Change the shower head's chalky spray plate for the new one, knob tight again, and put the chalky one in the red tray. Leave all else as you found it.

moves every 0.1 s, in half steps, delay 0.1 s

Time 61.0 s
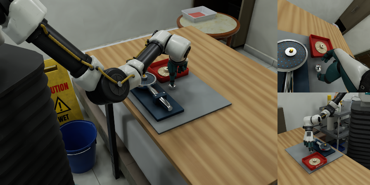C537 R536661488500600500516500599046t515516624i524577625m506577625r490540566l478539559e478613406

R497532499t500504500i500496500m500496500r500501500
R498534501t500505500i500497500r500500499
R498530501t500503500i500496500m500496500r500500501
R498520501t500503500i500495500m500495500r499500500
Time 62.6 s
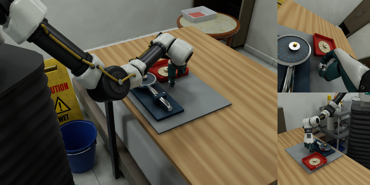C537 R536666488500600500506500600023t515528624i524566625m506565625r490540563l479540557e480611409

R422410498500408500500t501517495i499491497m500492497l500500498
R388448498501402502500t501518495m500492497r500501497l500500498
R382482498501404502500r500501497l500501498
R398500497499408503500l500501498
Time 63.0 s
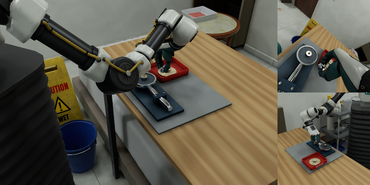C537 R523647488501600500446500584022t515527624i524564625m506564625r490540559l479540554e485607411

R430506497498420501500
R458508499499436503500r500501499l500501499
R477506501501458502500
R489504499
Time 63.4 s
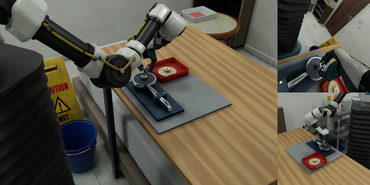C537 R507648487500600500409500542022t515527624i524564625m506564625r490541557l478541552e479609421

R493502498r500501499l500500499
hold
hold
hold
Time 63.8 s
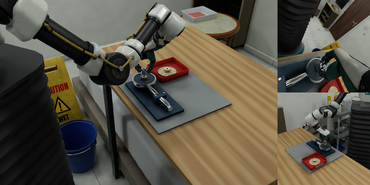C537 R506650487500600501406500535022t515527624i524564625m506564625r490542556l478542551e478609424

R496502501
R496508499
R496510499
R497508499
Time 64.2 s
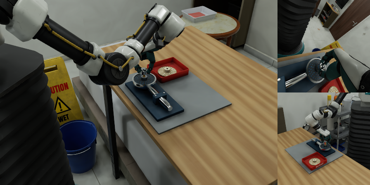C537 R506650488500600501406500535022t515527624i524564625m506564625r490542556l478542551e478609424

hold
hold
hold
R497500499500506500500
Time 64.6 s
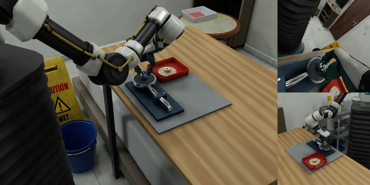C537 R506652488500600500406500535022t515527624i524564625m506564625r490542556l478542551e478610424

R497504499500518500500
R497504499499554498500
R498498501499592498500
R497498499500612500500
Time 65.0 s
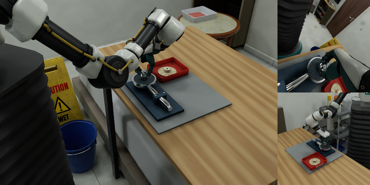C537 R506653488500600500413500550022t515527624i524564625m506564625r490542556l478542551e478611419

R497498499500616500500
R497498499500614500500
R498498501502614499500
R498498501502614499500
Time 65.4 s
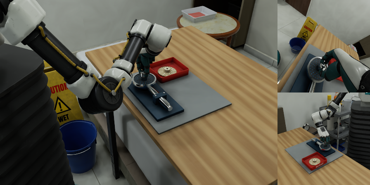C537 R506653488500600499474501597022t514528624i524564625m506565625r490542556l478542551e473617399

R498498501499612498500
R498498501499612498500
R498500501499612498500
R500500500497612499500t504517495r499501500
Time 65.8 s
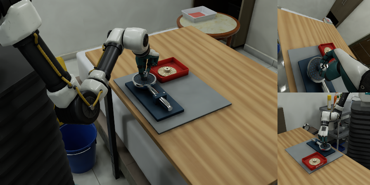C537 R506653488499600500540500591022t514528624i524564625m506565625r490542556l478542551e455626401

R499500498497616499500
R499500498497622499500
R497500499497626499500
R497500499496626501500
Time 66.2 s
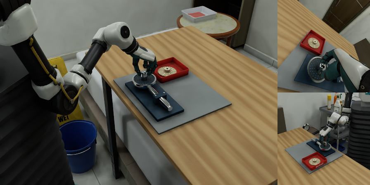C537 R506653487499600501597500524022t517528624i524565625m506564625r490543556l478542551e438629419

R497500499496628501500
R497498499497620499500t500514496i498493498m500494498
R497496499497578499500t500506499i499497500m500498500
R497496499498522501500t500499500i500501500m500501500
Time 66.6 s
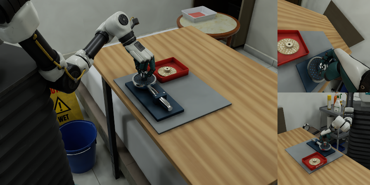C537 R506653487499600501587501450022t517527624i524564625m506564625r489543556l478542551e440622438

R497496499498456501500t501497500i501503500m500503500
R496498499500406500500t501496500i501505500m500505500
R493496498500382500500i500504500
R495494497502376499500m500503500
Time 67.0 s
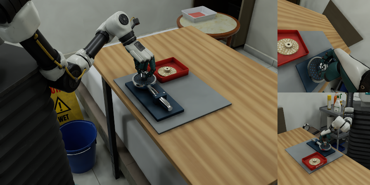C537 R506653488499600500591501458028t517524624i525567625m506567625r489543556l478542551e438624434

R499496498502374499500t499499500i499501500r500500503l500499501
R500496500501374497500i500501500m500501500r500499504l501498505
R500496500501378497500m500501500r501496505l501499504
R498494501502384499500t499500500i500501500r500498506l500500504
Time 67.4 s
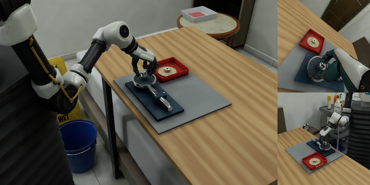C537 R506653487500600499591501542033t516522624i524570625m506570625r490543558l478540552e440629415

R496494501501388502500r500500504l501499504
R496496501501390502500r500501503l501499504
R498496501501390502500r500500502
R501496502501388502500l500500502
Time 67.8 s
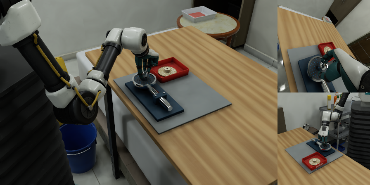C537 R506653487501600499542501591034t515522624i524571625m506571625r490541564l478539557e459624399

R501494502501386504500r500499501
R499494503501386504500
R499494503503386501500t500505500i500497500m500496500
R499494503503382501500t500503500i500498500m500498500
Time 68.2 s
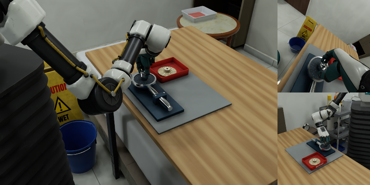C537 R506654487501600499457501590034t515522624i524571625m506571625r490540566l478539560e475616402

R499494503501382502500i500499500
R496492501499416503500t500504500i500496500m500495500
R496492501499462503500
Rt500499500
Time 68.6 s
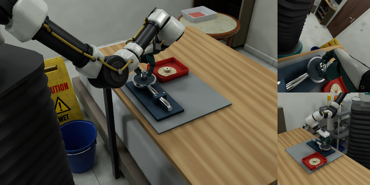C537 R506653488500600501409500542029t515525624i524569625m506569625r490540566l478539560e477610423

R497496497t500502499i499500500m500499499
Rt500510497i499497499m500496498r500501499l501500499
Rt501518495i499494498m500493497r500500497l501500497
R497496499500502500500t502520495i499492498m500491497
